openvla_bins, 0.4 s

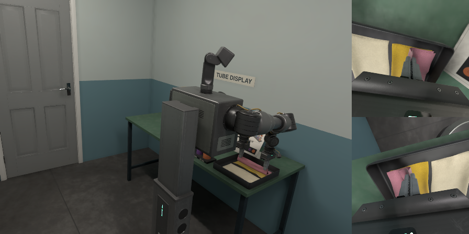R 610 349 1644, -8 95 30, -80 12 -59, 3. L 485 290 1803, -7 95 30, 80 -12 59, 2. Base. Camera 1636, 7 -95 -30

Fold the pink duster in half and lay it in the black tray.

116 142 124 128 128 128 6 116 142 124 128 128 128 2 128 128 128
